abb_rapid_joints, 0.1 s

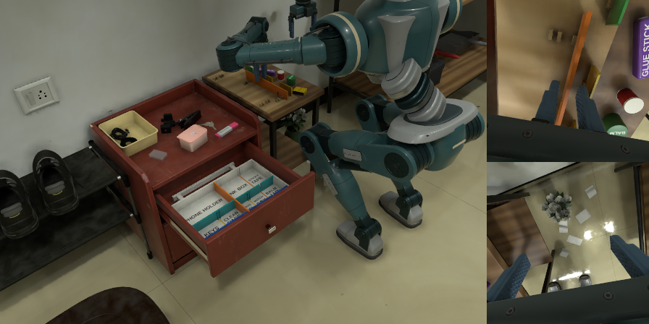R joints 91 16 -98 53 -84 85 -143, 604 -130 598, -1 0 -100, -1 -100 0, 110. L joints 79 45 -88 100 81 -86 61, 465 200 550, 0 0 -100, 10 -100 0, 24. Torso joints 52. Base. Camera -805 1071 1386, 66 -40 -64, -56 -83 -7
T_ROB_R: MoveAbsJ [91.4,15.5,-98.0,52.8,-84.3,85.2,-142.8], vmax, fine, tool0;
T_ROB_R: g_MoveTo 110.0;
T_ROB_L: MoveAbsJ [78.8,45.2,-87.7,100.4,81.2,-85.9,61.1], vmax, fine, tool0;
T_ROB_L: g_MoveTo 24.0;
Set_torso [51.6];
Set_base [0.0,0.0,0.0];

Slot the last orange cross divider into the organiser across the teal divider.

T_ROB_L: MoveAbsJ [77.7,44.9,-88.1,99.9,80.2,-84.8,60.7], vmax, fine, tool0;
T_ROB_L: g_MoveTo 0.0;
Set_base [0.1,0.0,0.0];
